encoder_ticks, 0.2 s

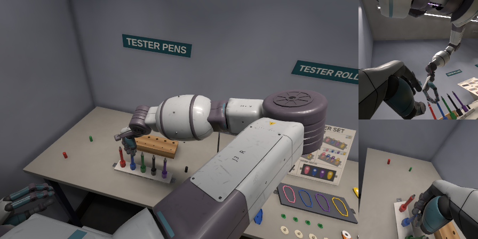R joints 129 40 -120 125 67 -43 47, 572 -14 983, -8 -7 -99, 66 75 -11, 1, tips 22 46 153, 34 68 154, 9 67 154. L joints -36 9 16 137 147 -50 -123, 293 176 966, 78 -57 -26, -21 15 -96, 30, tips 22 -33 154, 30 -83 155, 6 -84 154. Torso joints 487. Base. Camera 74 -304 1598, 79 13 -60, 23 -97 8
3510,2501,685,3465,2805,1559,2581,1,22,46,153,34,68,154,9,67,154,1644,2152,2229,3608,3718,1483,649,30,22,-33,154,30,-83,155,6,-84,154,487,0,0,2048

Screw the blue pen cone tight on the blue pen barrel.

3487,2487,717,3498,2699,1424,2855,0,23,60,148,33,62,152,8,60,151,1644,2152,2230,3610,3718,1484,649,30,22,-33,154,30,-83,154,6,-83,154,487,0,0,2048
